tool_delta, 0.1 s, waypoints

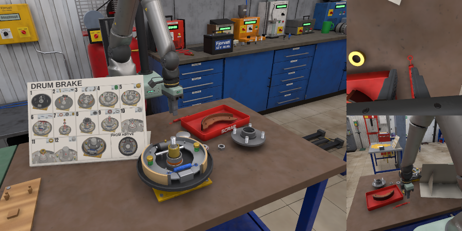R -24 424 894, 0 100 -2, -49 2 87, 24. Camera 487, -3 44 90, 100 6 0

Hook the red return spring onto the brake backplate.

R494514520498500499500
